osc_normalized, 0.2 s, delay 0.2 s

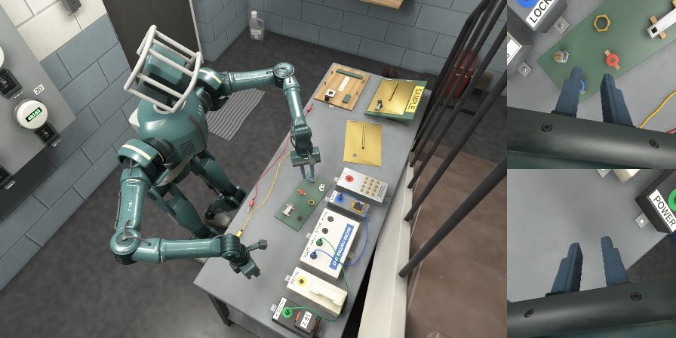R 538 -305 922, 28 13 -95, 85 -49 18, 24. L 545 150 919, 26 -13 -96, -83 -53 -16, 24. Base. Camera 776 -629 2099, -31 49 -82, 88 48 -5

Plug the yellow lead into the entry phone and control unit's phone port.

[-0.155, 0.145, -0.014, -0.195, 0.077, 0.084, 0.57, -0.148, 0.268, -0.009, 0.177, 0.097, -0.070, 0.57, 0.000, 0.000, 0.000]
